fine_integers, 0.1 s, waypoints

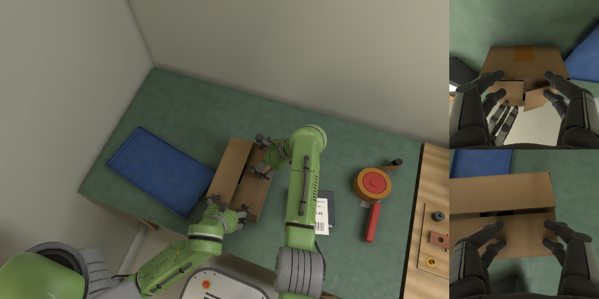R 566 14 988, 2 45 -89, 100 -5 0, 66, tips 18 -41 147, 18 41 147, -18 42 146, -18 -41 146. L 385 57 980, 54 1 -84, -1 100 1, 66, tips 19 41 147, 18 -41 147, -18 -40 147, -18 44 146. Base. Camera 183 -72 1901, 38 21 -90, 37 -93 -6
56610,1397,98800,-20096,-19193,-4799,6634,1835,-4147,14655,1842,4087,14684,-1842,4167,14636,-1842,-4080,14647,38533,5676,98025,-25,25728,200,6602,1869,4116,14679,1842,-4086,14668,-1842,-4044,14665,-1842,4389,14628,0,0,0

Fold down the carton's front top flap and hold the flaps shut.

56615,1457,98065,-20101,-19134,-4922,6722,1849,-4167,14665,1842,4116,14686,-1842,3908,14689,-1842,-3785,14773,38656,5665,96098,-36,25819,-22,6698,1869,4100,14679,1842,-4144,14672,-1842,-4078,14667,-1842,3203,14628,5,-17,-1
